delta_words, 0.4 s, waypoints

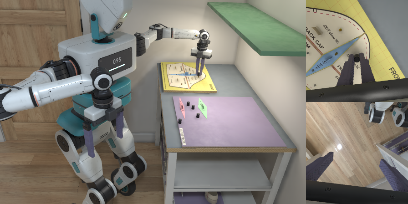R -151 629 768, 0 100 0, 62 0 79, 128. L 331 743 1670, 0 100 0, 90 0 -44, 15. Base. Camera 795, 1 51 86, 100 -3 0

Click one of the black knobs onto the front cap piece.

R right 0 L right 1 down 23 tipaway 0 close 15 B500500500
